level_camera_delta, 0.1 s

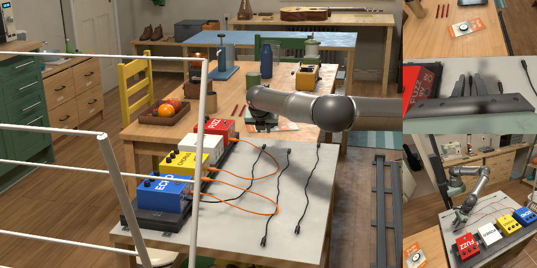R 197 632 1665, 16 73 66, 97 0 -24, 23. Base. Camera 712, -1 36 93, 100 4 0

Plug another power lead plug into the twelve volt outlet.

R501505500500507500500 B500500500
